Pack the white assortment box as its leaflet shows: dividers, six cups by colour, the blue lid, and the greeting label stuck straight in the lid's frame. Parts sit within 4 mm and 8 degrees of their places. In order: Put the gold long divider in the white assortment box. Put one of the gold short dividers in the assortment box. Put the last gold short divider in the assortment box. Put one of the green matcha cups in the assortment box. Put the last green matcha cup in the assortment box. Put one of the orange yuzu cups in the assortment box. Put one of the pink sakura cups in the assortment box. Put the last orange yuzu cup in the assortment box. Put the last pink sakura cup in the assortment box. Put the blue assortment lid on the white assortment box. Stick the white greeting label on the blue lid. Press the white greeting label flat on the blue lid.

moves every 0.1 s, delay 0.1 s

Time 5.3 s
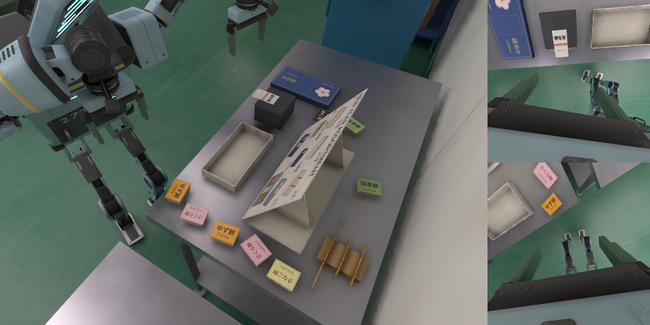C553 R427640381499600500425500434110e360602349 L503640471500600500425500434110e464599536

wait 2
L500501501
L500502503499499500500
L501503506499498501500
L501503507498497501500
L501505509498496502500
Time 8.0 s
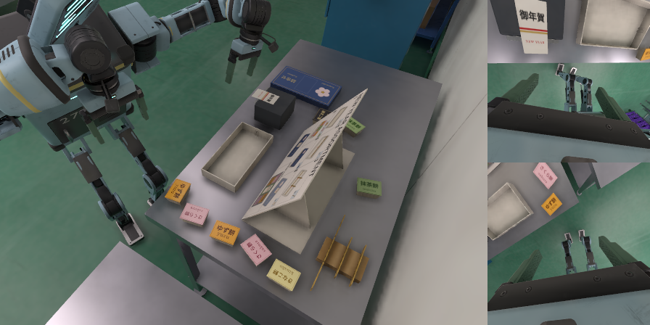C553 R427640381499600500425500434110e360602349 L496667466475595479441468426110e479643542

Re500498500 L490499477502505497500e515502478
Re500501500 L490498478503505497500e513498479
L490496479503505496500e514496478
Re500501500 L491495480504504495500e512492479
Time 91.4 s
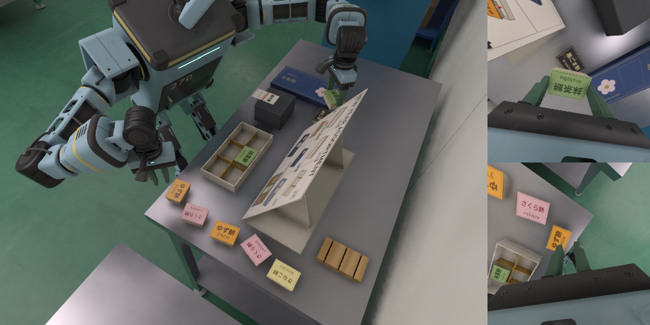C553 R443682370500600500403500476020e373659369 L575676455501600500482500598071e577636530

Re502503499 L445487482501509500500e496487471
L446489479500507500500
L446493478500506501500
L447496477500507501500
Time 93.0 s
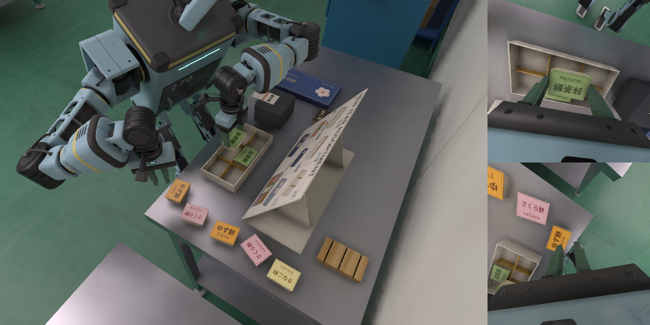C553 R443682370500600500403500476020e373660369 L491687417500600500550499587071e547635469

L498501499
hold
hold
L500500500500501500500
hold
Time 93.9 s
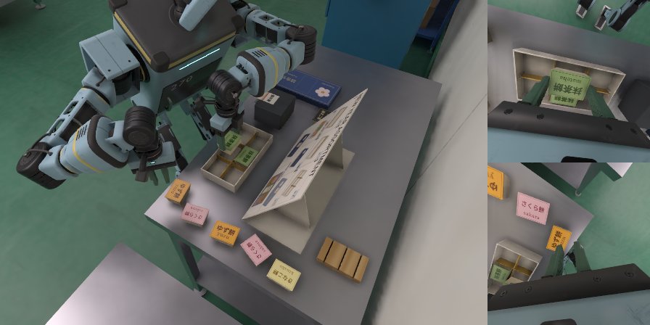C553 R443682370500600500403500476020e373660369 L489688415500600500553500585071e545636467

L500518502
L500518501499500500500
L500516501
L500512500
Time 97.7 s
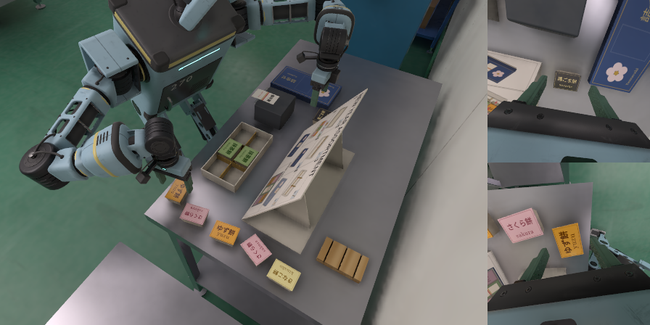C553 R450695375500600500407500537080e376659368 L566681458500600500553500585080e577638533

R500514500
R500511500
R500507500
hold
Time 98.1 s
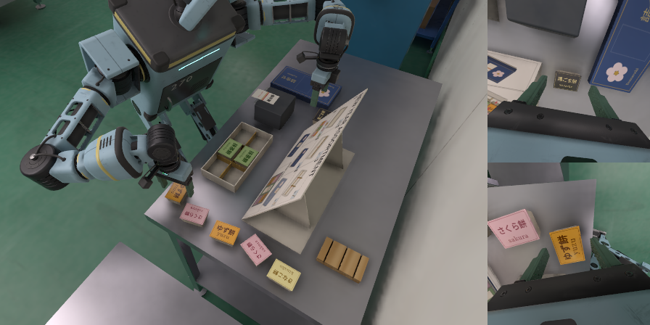C553 R450701375500600500407500537080e375661368 L566681458500600500553500585080e577638533

hold
R500500500500500500466
hold
hold
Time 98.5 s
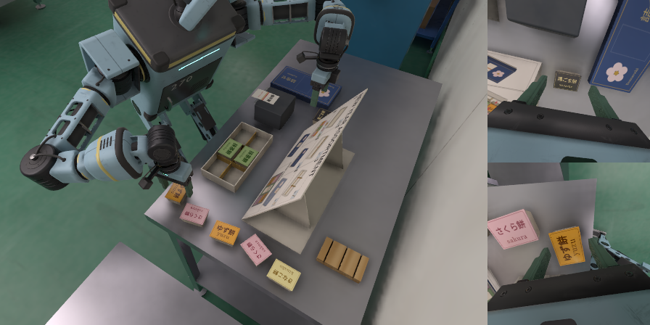C553 R450701375500600500407500537066e375661368 L566681458500600500553500585080e577638533

hold
hold
hold
R500500500500500500494
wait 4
R500492500
R500483501
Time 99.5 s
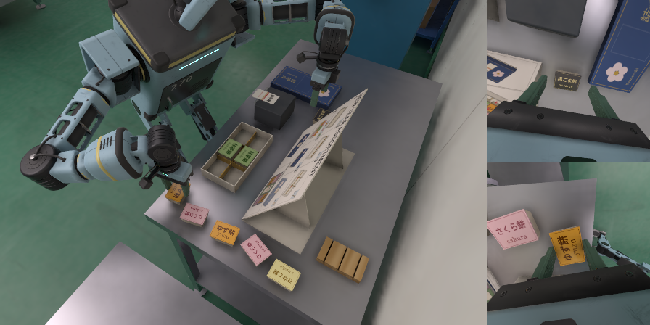C553 R450701375499600500407499537051e375661368 L566681458500600500553500585080e577638533

R502472503
R507466508e512484493
R517473520500502500500e524482491
R526486532500503500500e534485490
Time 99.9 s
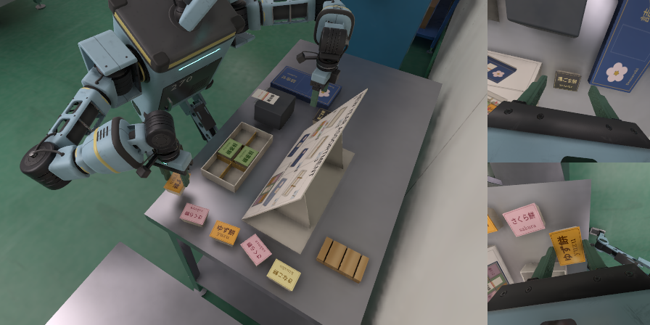C553 R452689377500600500407500537051e378657367 L566681458500600500553500585080e577639533

R534496540501503500500e545486491
R536500543501504500500e550487493
R537500544501504499500e554490497
R537501545501504499500e555486501
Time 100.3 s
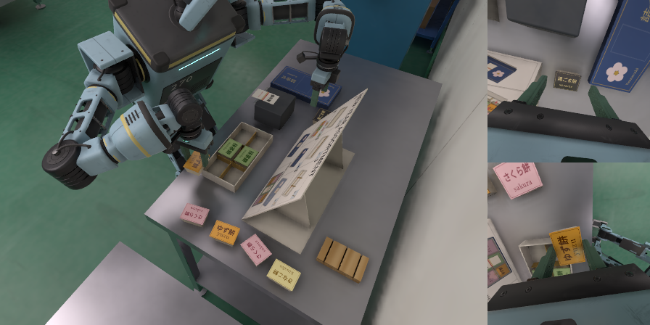C553 R467687394499600500409499542051e396651363 L566681458500600500553500585080e577639533

R537501544501504500500e557487505
R537501544500504500500e558492509
R537501544500504499500
R537500544500504499500
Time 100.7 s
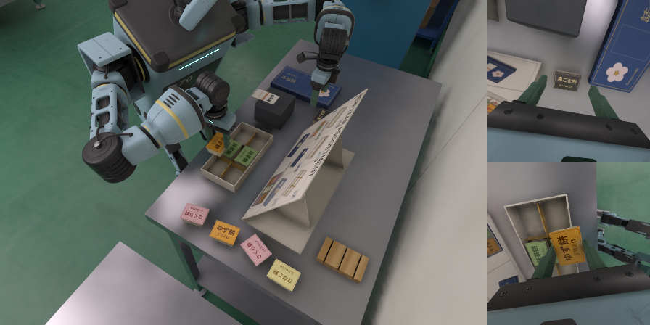C553 R483688413499600500412499548051e421646365 L566681458500600500553500585080e577639533

R535501542501504500500
R532500538501503500500
R524500528501502499500
R514500518
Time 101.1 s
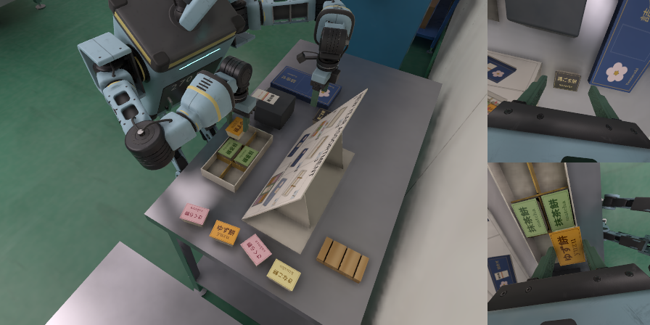C553 R497688430499600500415499552051e444645374 L566681458500600500553500585080e577639533

R506500508500501499500
hold
hold
hold
hold
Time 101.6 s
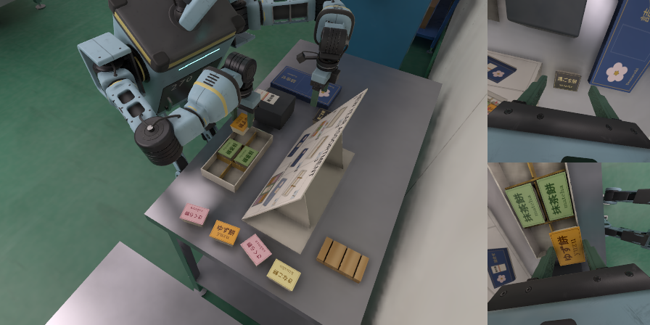C553 R500688433500600500415500553051e449645377 L566681458500600500553500585080e577639533

R500504498
R501509497500499501500
R501514497
R501516498
R501516498
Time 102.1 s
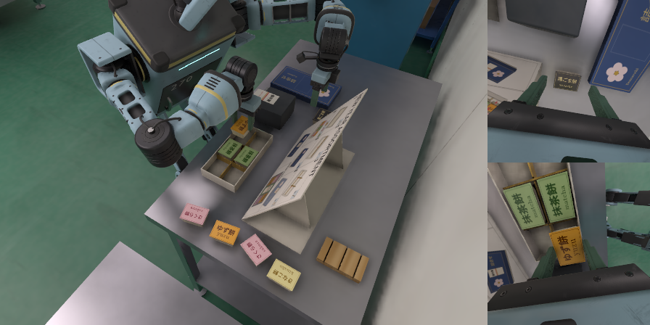C553 R500691432499600500415499552051e448647377 L566681458500600500553500585080e577639533

R500515499
R500511500
R500507500500500500510
R500503500500500500509
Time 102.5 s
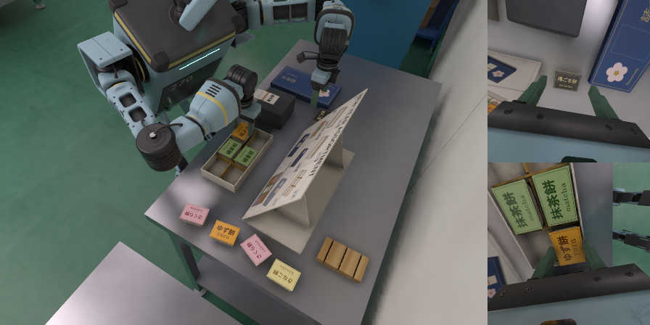C553 R500697432499600500415499552051e448651376 L566681458500600500553500585080e577639533

hold
hold
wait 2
R499488498500501500520
R497477493500503500500
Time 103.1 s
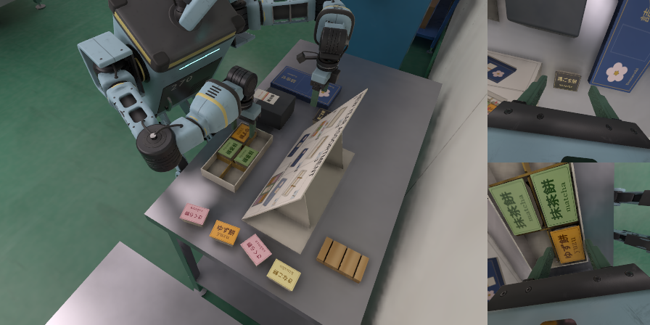C553 R500698432499600500415499552060e448651376 L566681458500600500553500585080e577639533

R489481475500512500500e477487486
R480493455500522500500e459493478
R475501444500528500500
R474502442500529500500
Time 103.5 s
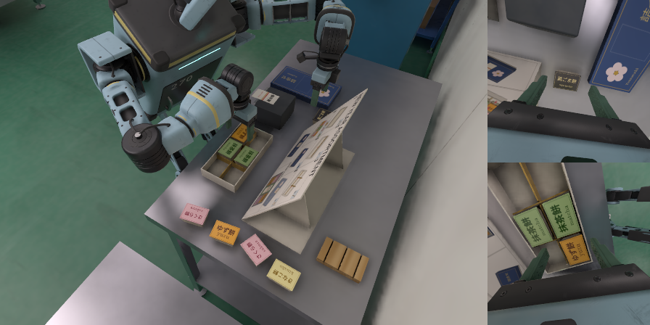C553 R495691422500600500425500566080e438647371 L566681459500600500553500585080e577638534

R474501443500528501500
R474501443500528501500
R474502443500528500500
R474502443500528500500
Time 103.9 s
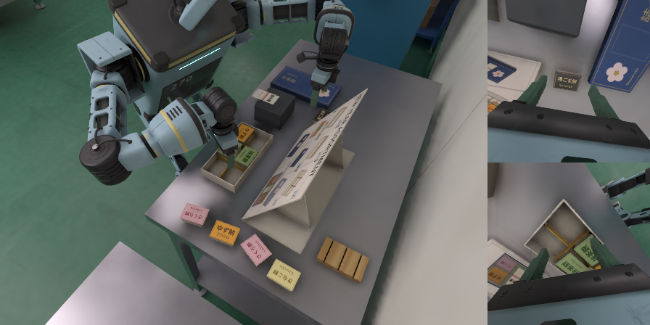C553 R484692397499600500460499591080e416648364 L566681458500600500553500585080e577638534

R474501443500529500500e457497498
R475501443499528500500
R476501445499527500500
R477501449500525500500
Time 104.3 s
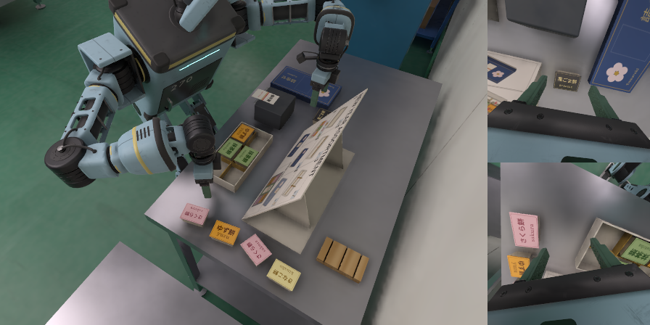C553 R473693373500600501501499600080e397648363 L566681458500600500553500585080e577639533

R482501461500519500500
R489501475499512501500
R495500489499506501500
R499500497
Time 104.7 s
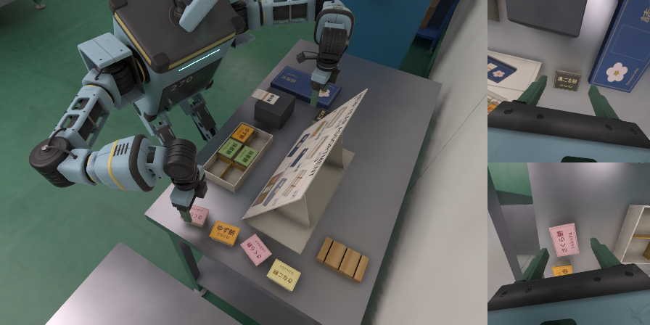C553 R465693356500600501530500596080e389649364 L566681458500600500553500585080e577639533

hold
hold
hold
R500506500500500499500
R500512500
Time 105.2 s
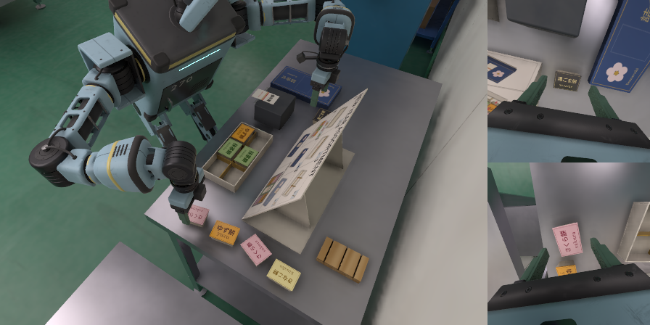C553 R465693355499600500531500595080e389649364 L566681458500600500553500585080e577639533

R500516500
R500516500
R500512500
R500507500
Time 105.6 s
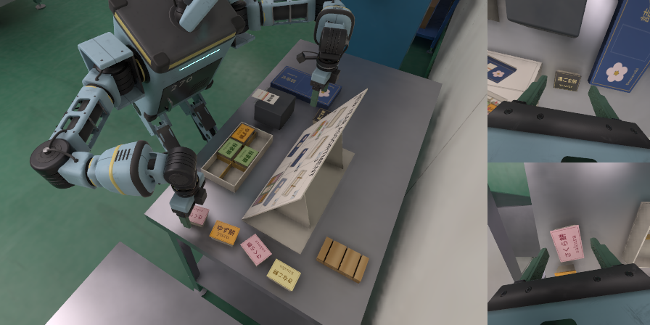C553 R465699355500600500531500595080e389651364 L566681458500600500553500585080e577639533

hold
R500501500
R500500500500501500466
hold
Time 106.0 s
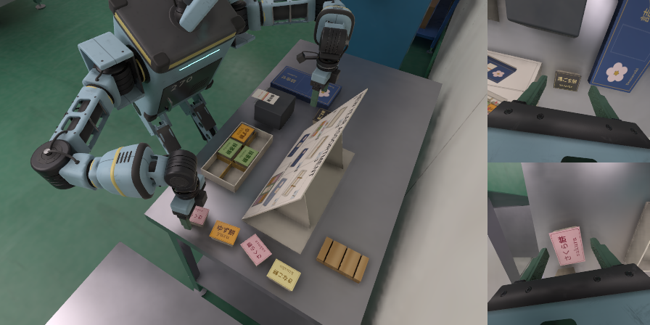C553 R465701355500600500531500595080e388652364 L566681458500600500553500585080e577639533

hold
hold
hold
hold
R501500500500499500494
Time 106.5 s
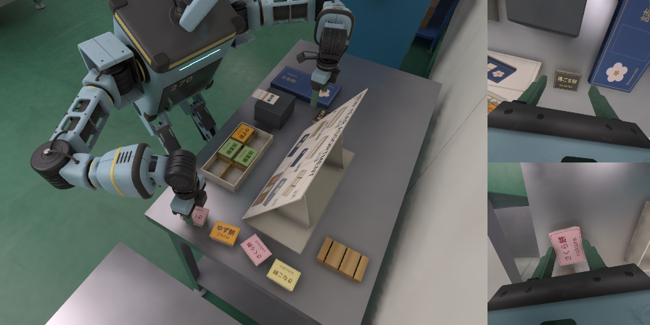C553 R464701355500600500532500595051e388652364 L566681458500600500553500585080e577639533

hold
hold
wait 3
R499491500e500492500
R500481501
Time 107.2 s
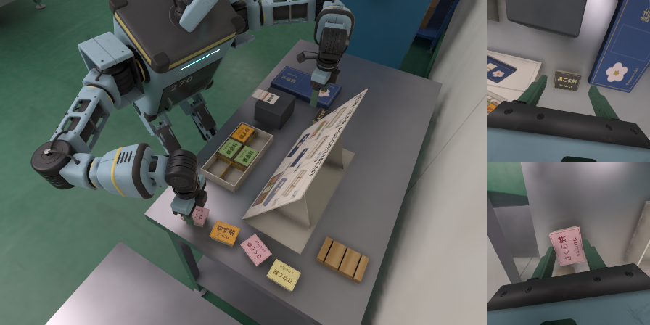C553 R465701355500600500531500595051e389652364 L566681458500600500553500585080e577639533

R501471504500497500500
R503467510500491500500
R507475523500479500500
R511489536499468500500
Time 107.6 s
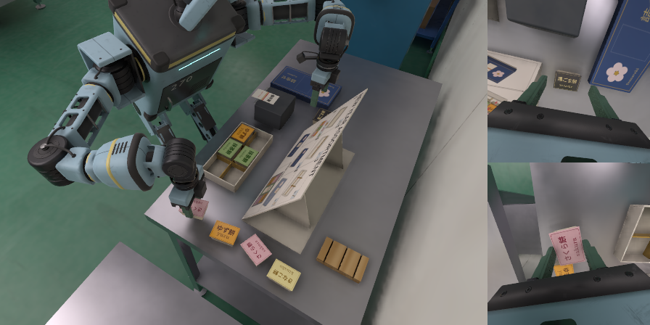C553 R465690357500600500526500597051e389647364 L566681458500600500553500585080e577639533

R514499544499462500500
R515501546500460500500
R515502546500459501500
R515502546500459501500e526498499
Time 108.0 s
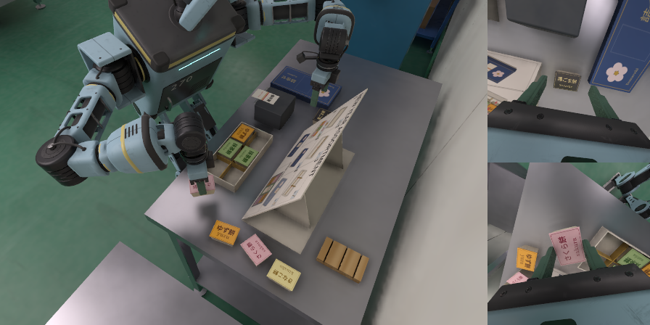C553 R471688374500600500473501596051e396647363 L566681458500600500553500585080e577639533

R514502544500460500500
R513501540500464500500
R510501530500473500500
R506501519500483500500
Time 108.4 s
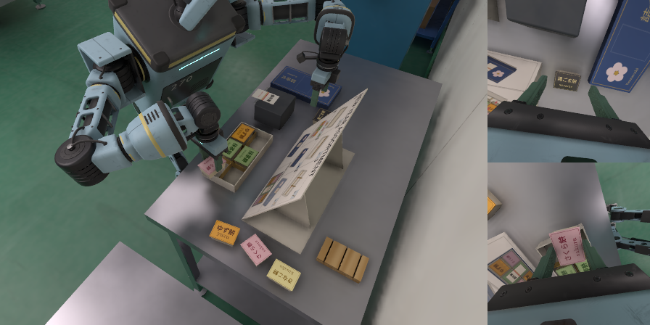C553 R477688392500600499424500565051e407647363 L566681458500600500553500585080e577638533

R503501509501492500500
R501500503
hold
hold
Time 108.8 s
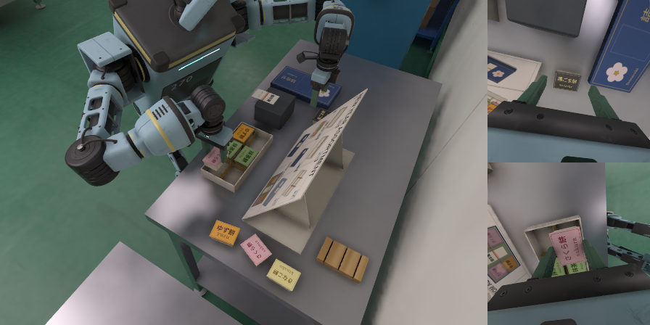C553 R479689398500600500415500552051e411647363 L566681458500600500553500585080e577638533

hold
R499504500
R499509501
R499513501
R500515500
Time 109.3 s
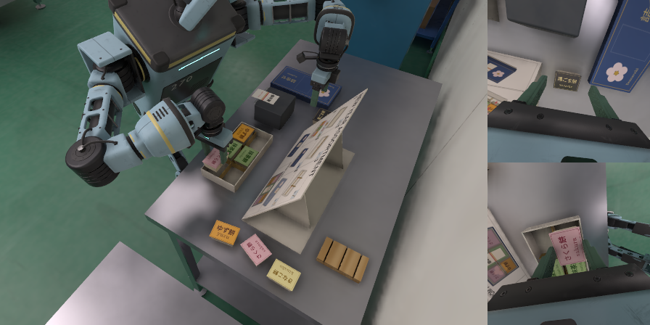C553 R479691398500600500415500553051e411648363 L566681458500600500553500585080e577638533

R500515500
R500514500
R500510500
R500506500500500500510
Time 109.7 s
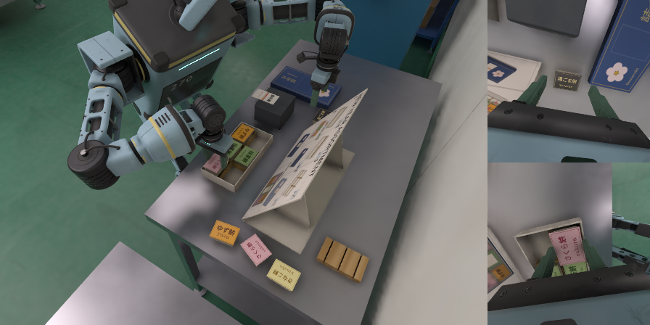C553 R478697398500600500415500553051e410652363 L566681458500600500553500585080e577638533

R500502500500500500509
hold
R500500500
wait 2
R500489500
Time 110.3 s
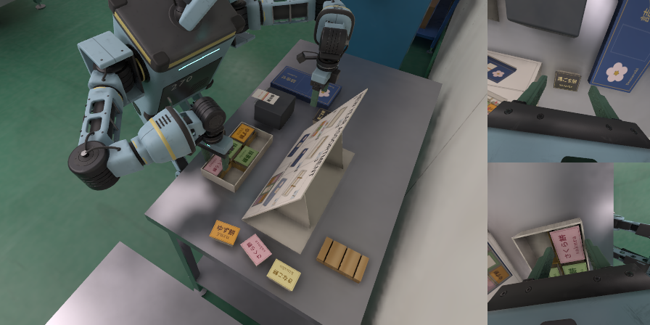C553 R478698398500600500415500553060e410652363 L566681458500600500553500585080e577638533

R500480496500503500520
R503483480500514500500e495488499
R506492462500526500500e491492499
R508498451500534500500e490497499
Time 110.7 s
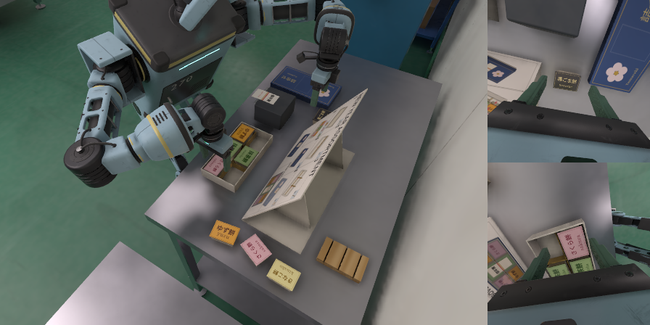C553 R479692392500600500423500564080e410649363 L566681459500600500553500585080e577639533

R508500447500537500500e494499500
R508501447500537500500e497499500
R508502447500537499500
R508502447500537499500
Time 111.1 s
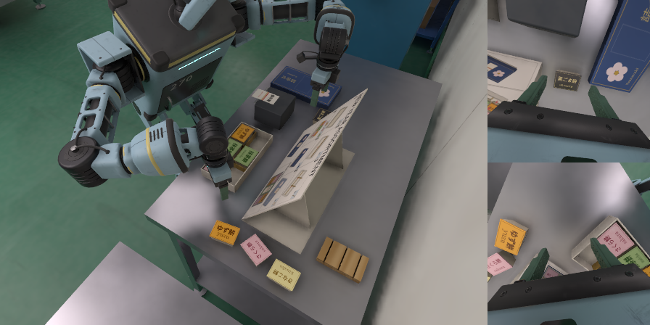C553 R482692370500600500467500594080e407648363 L566681458500600500553500585080e577638533

R509501447500536500500
R509501450499534500500
R507501455499531500500
R505501468499523500500
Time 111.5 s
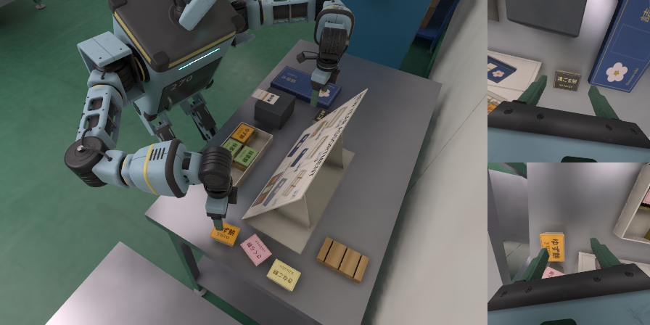C553 R486693348500600500519500598080e410648363 L566681458500600500553500585080e577638533

R504501480499514500500
R503501491499507499500
R501500497
R500500500500500500500
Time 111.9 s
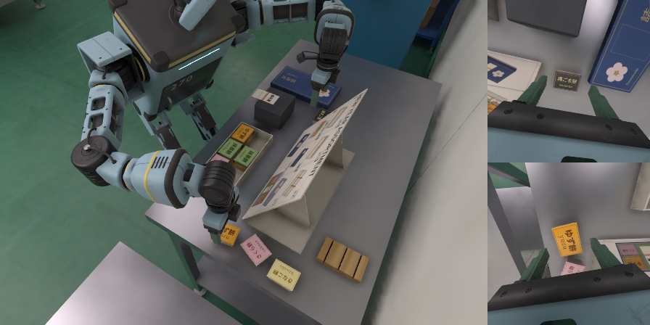C553 R487693341500600500537500593080e414648364 L566681458500600500553500585080e577638533

hold
hold
R500506500
R500512499500499500500
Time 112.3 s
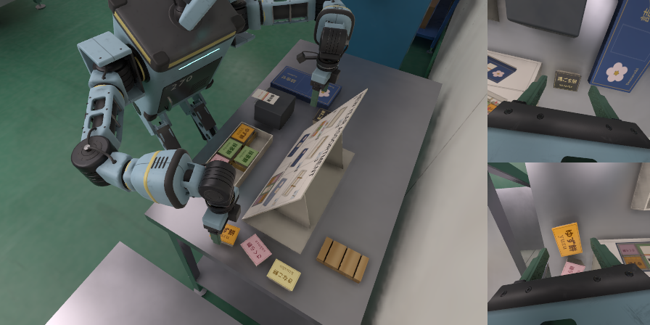C553 R487693341500600500537500593080e414648364 L566681458500600500553500585080e577638533

R500516499
R500515499
R500512500
R500507500
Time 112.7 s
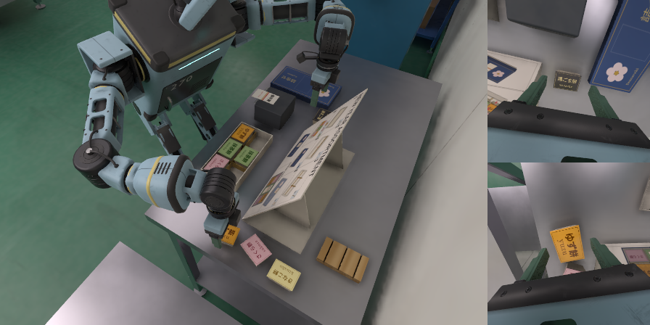C553 R487700340500600500536500593080e414651364 L566681458500600500553500585080e577638533

R500503500
hold
R500500500500500500466
hold
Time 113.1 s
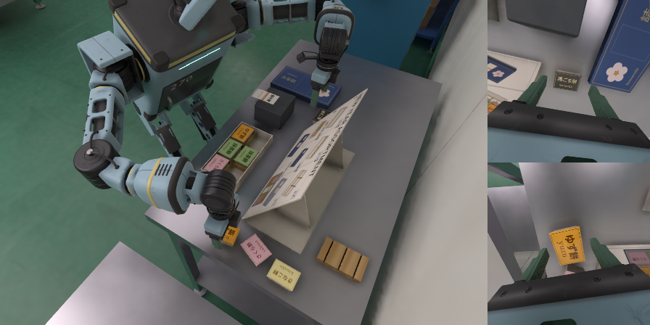C553 R487701340500600500536500593079e414651364 L566681458500600500553500585080e577638533

hold
hold
hold
hold
R500500500500500500494
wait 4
R500490500
